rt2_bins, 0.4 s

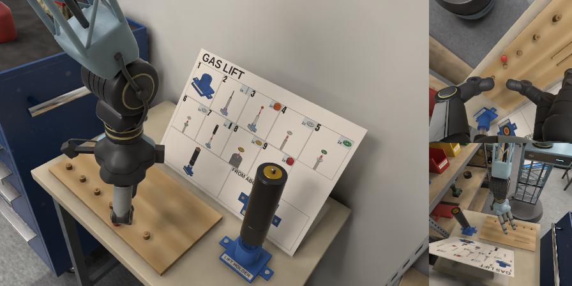R 639 -139 852, 0 1 -100, 68 73 0, 22, tips 0 -24 158, 30 125 156, 0 21 160, -30 125 156. Camera 414 -522 1393, 58 49 -65, 71 -69 11

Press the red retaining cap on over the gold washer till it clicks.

0 119 147 100 128 128 103 219 128 128 128 128 128 128 128 128 128 128 128 128
